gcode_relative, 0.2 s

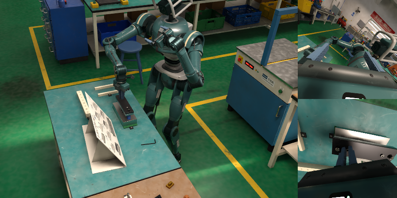R 478 -14 122, 0 0 -100, -1 100 0, 9. L 375 163 608, -20 -97 -11, -90 14 41, 110. Base. Camera 1634 1284 1367, -60 -54 -59, -69 72 4

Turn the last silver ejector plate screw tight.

T1 G91 G1 X-0.1 Y0.3 Z0.0 A0.3 B0.3 C-23.0 S0.3
